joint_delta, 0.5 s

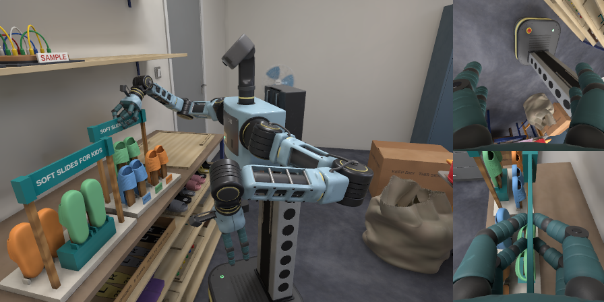R joints 67 60 -38 109 -82 71 -101, 528 -165 313, 46 65 -60, 82 -57 1, 1, tips 19 -7 131, 19 11 131, -19 10 131, -19 -7 130. L joints 104 118 -95 123 -69 105 -78, 242 413 138, -13 -37 -92, 6 -93 36, 112, tips 19 66 131, 19 -66 131, -19 -66 131, -19 66 131. Torso joints 658. Base. Camera 399 956 594, -25 -90 -37, -96 27 -2

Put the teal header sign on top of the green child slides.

R501499499499499501500514t500491499i500504500m500505500r500492500 B500500500
